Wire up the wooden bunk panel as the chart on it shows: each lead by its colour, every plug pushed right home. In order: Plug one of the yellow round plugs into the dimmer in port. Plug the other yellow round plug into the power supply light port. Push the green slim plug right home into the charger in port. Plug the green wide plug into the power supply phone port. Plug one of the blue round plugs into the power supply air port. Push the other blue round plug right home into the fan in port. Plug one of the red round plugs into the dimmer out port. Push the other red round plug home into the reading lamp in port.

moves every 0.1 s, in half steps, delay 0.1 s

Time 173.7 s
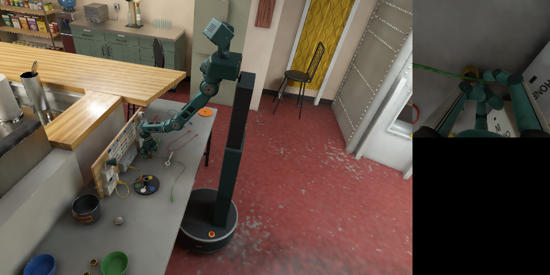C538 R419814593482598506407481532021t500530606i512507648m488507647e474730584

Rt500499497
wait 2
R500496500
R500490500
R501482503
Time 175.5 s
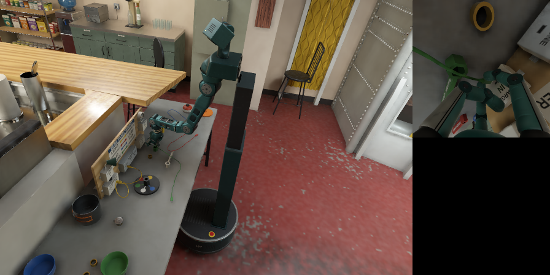C538 R420806616452587510415451517021t500529603i512507648m488507647e493738587

R491504511
hold
hold
hold
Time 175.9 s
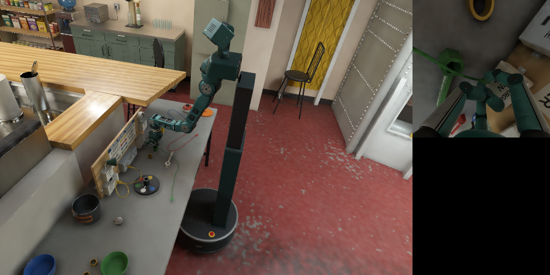C538 R418807618451586510415450517021t500529603i512507648m488507647e491737589

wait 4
R497502501
R493504503
R488504504502500501500
R488504504
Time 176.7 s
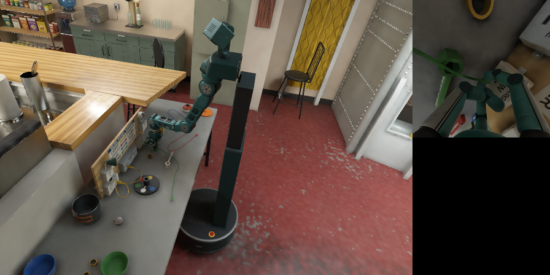C538 R417807618451586510415450517020t500528603i512507648m488507647e490737589

R489504502
R491502503
R492500502500498500500
R494500501
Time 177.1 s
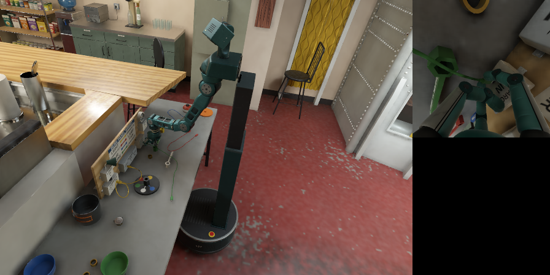C538 R415808619450586511416449516021t500529603i512507648m488507647e488736590

R494500501
hold
R494498501
R492500502
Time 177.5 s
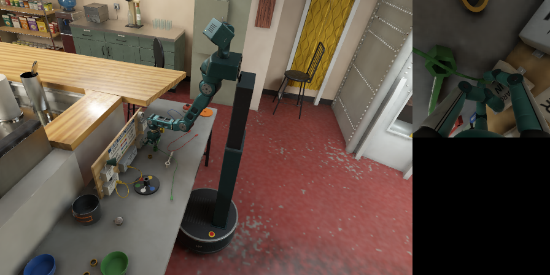C538 R414808619450586510415449516020t500529603i512507648m489507647e487736590

hold
hold
hold
hold
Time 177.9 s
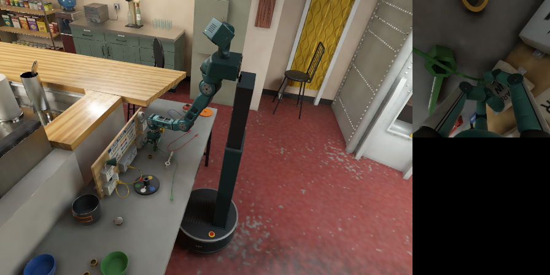C538 R414808619451586510415450516020t500529603i512507648m489507647e487735590

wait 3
R497498501
R500498500
R500498500
R501498498
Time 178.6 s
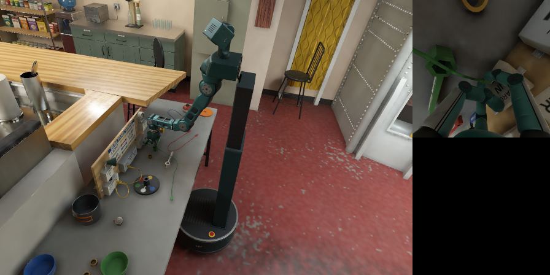C538 R414808619450586510415449516020t500529603i512507648m489507647e487736590

R500500500
R497500501
R494500501
R494498501
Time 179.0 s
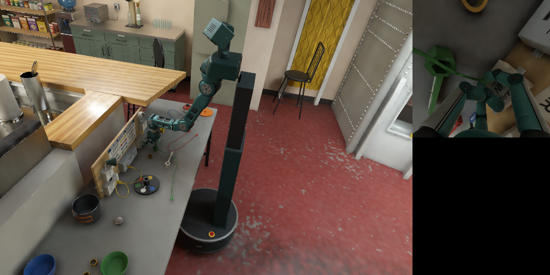C538 R414808619450586510415449516020t500529603i512507648m489507647e487736590

R492498502
hold
hold
hold
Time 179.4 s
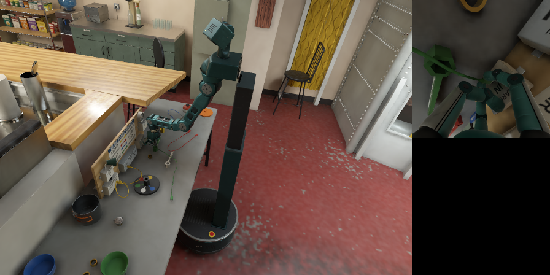C538 R414808619451586510415450516020t500529603i512507648m489506646e487735590

hold
hold
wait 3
R492498502
R491498503
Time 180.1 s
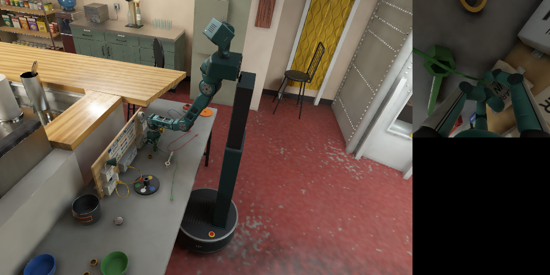C538 R414808619451586510415450516020t500529603i512507648m489506646e487735590

R489498502
R488498504
R486496503
hold
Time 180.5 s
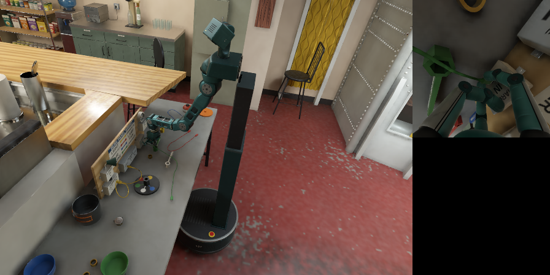C538 R414808619451587510415450516020t500529603i512507648m489506646e486735590

R485498505
hold
Rt500500499
hold
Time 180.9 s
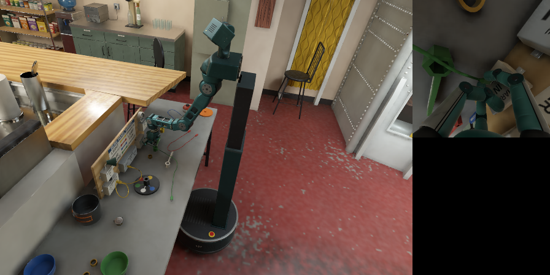C538 R414808618451587510415450516020t500529603i512507648m489506646e486735590

hold
Rt500500501
Rt500500502
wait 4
R489498505
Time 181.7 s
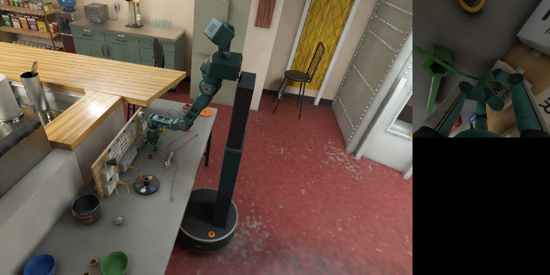C538 R414808618451587510415450516020t500529604i513507648m490506646e486735590

R492498504
R496500502
R499500502
R502502501
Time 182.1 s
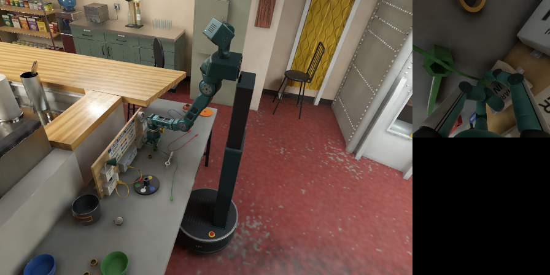C538 R414808618451586510415450516020t500529604i512507648m489506646e486735590

R504500501
R507500500
R507500500
R506502499
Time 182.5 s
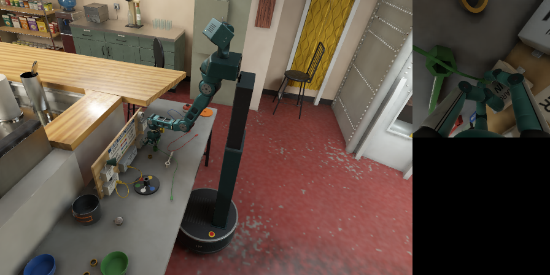C538 R415808619450586510415449516020t500529604i512507648m489506646e488736590

hold
hold
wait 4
R499498502
R497494501
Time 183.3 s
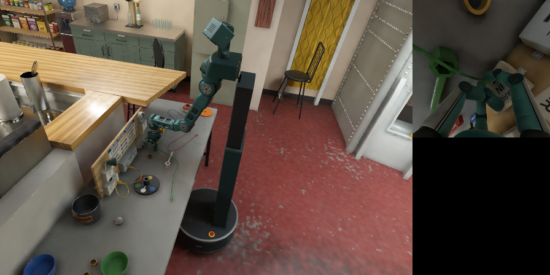C538 R415808618450586510415449516020t500529604i512507648m489506646e488736590

R496494502
R494496501
R494500501
R494500501
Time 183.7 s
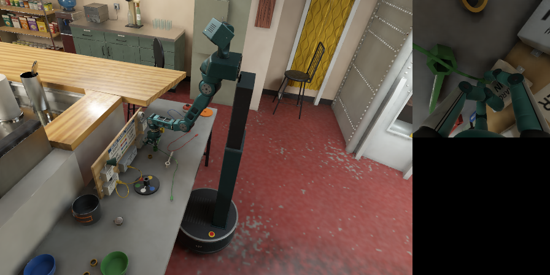C538 R415807619450586510415449516020t500529604i512507648m489506646e488736590

R494500501
R494498501
hold
hold
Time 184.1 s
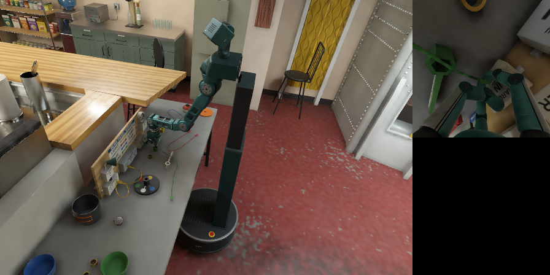C538 R414807619450586510415449516020t500529604i512507648m489506646e487736590

R494500501
hold
hold
hold
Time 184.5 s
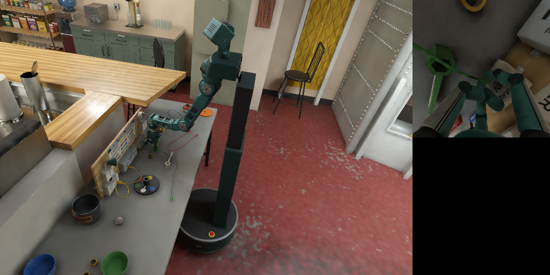C538 R414807619451586510415450516020t500529604i512507648m489506646e487736590

R497498501
R500500500
R503502499
R503504499
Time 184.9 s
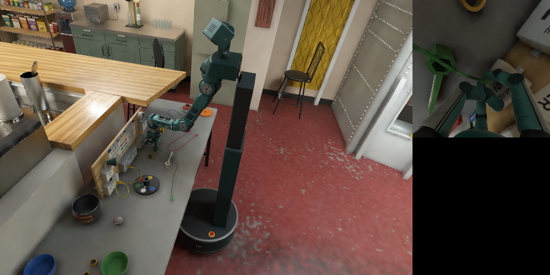C538 R414807619450586510415449516020t500529604i512507648m489506646e487736590

R503506499
R500506500
R497502501
R494500501
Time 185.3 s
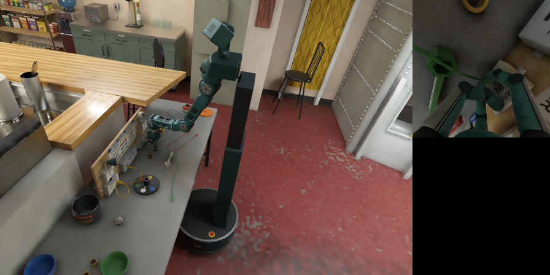C538 R415808619450586510415449516020t500529604i512507648m489506646e488736590

R494498501
R493498503
hold
hold
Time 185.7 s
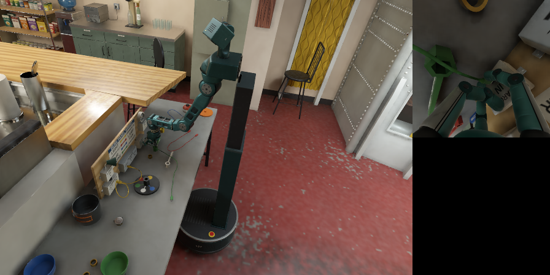C538 R414808619451586510415450516020t500529604i512507648m489506646e487736590

hold
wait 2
R497500501
R500500500
R504498498
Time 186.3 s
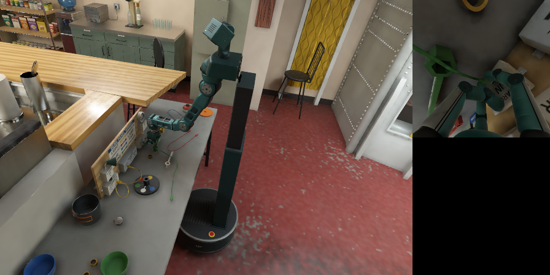C538 R414808619450586510415449516020t500529604i512507648m489506646e487736590

R505498496
hold
R502500497
R498498499
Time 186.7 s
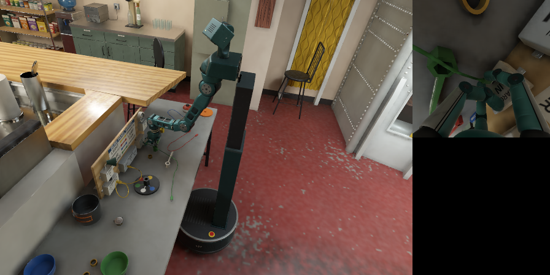C538 R415808618450586510415449516020t500529604i512507648m489506646e488736590

hold
R497500501
hold
hold
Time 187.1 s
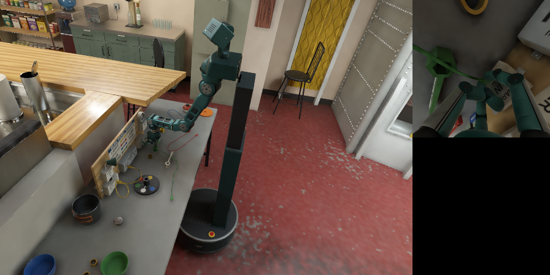C538 R415808618450586510415449516020t500529604i512507648m489506646e488736590

hold
hold
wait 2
R497498501
R496498499
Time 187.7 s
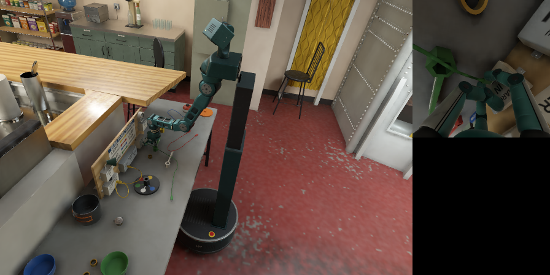C538 R415808618450586510415449516020t500529604i512507648m489506646e488736590

R494500501
R494500501
R493498503
R492498502
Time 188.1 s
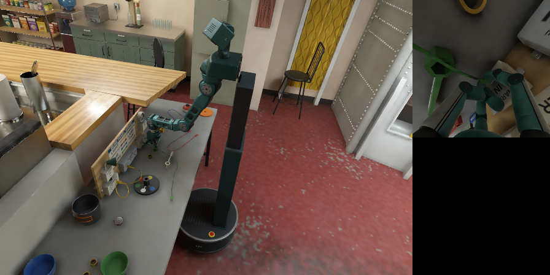C538 R414808618450586510415449516020t500529604i512507648m489506646e487736590

hold
hold
hold
hold
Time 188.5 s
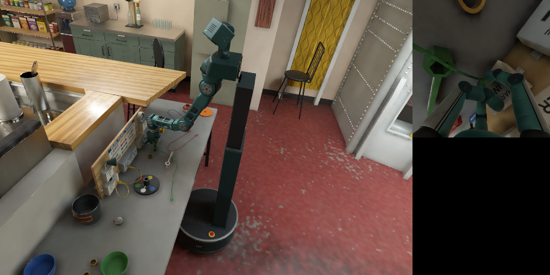C538 R414808618451586510415450516020t500529604i512507648m489506646e487735590

hold
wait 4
R493498500
hold
R492498502
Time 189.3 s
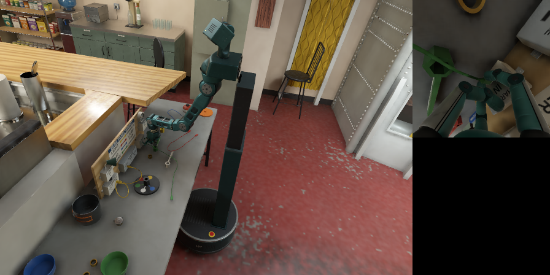C538 R414808618451586510415450516020t500529604i512507648m489506646e487735590

R491498503
hold
R489498502
hold
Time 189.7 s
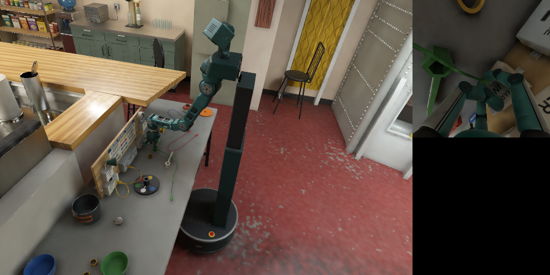C538 R414808618451586510415450516020t500529604i513507648m490506646e486735590

R488498504
hold
hold
hold
hold
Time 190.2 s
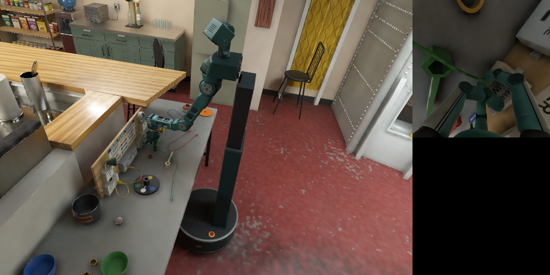C538 R413808618451587510415450516020t500529604i513507648m490506645e486735590

hold
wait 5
R489498505
R491498506
R490498508
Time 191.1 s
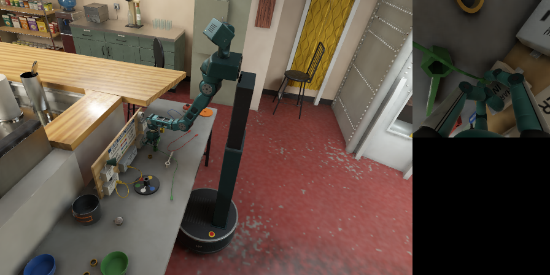C538 R413808618451587510415450516020t500529604i513507648m490506645e486735590

hold
R490498508
hold
R489498509
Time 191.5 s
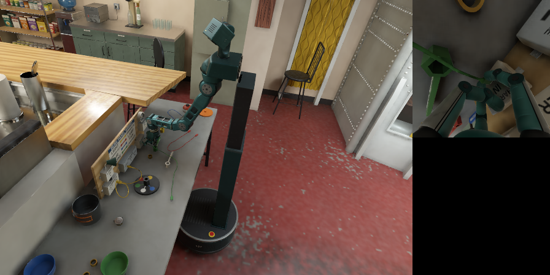C538 R413808618451587510415450516020t500529604i513507648m490506645e486735590

hold
hold
hold
hold
